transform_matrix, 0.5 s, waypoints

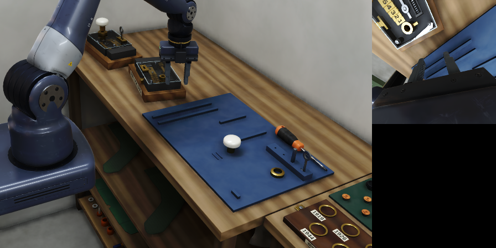R 517 155 93, 0 0 -100, 94 -35 0, 46. Base. Camera -147 -972 755, 45 72 -53, 87 -50 7
matrix: 0.355 0.935 -0.003 0.517 0.935 -0.355 0.000 0.155 -0.001 -0.003 -1.000 0.093; gripper: 0.046
base: 0.000 0.000 0.000

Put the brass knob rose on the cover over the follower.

matrix: 0.487 0.873 -0.001 0.543 0.873 -0.487 -0.001 -0.001 -0.002 -0.001 -1.000 0.093
